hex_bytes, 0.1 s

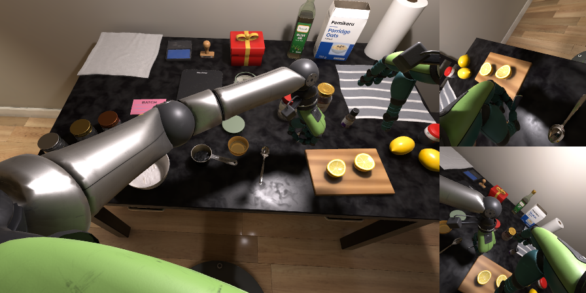R 309 350 325, 0 100 0, -2 0 100, 96, tips 15 -12 123, 21 106 124, 4 106 125, -13 107 122, -28 104 102. L 235 600 401, -21 97 11, -84 -24 48, 0, tips 18 -38 106, 19 -52 108, 6 -45 64, -10 -43 57, -21 -41 52. Camera 687, 0 85 53, 100 0 0

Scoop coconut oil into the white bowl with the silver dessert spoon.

8008008008008008000008008008008008008008008008008008008008008008007FA83774F7FF7FA81CFFF8008008008008008008008008008018027F3800800800
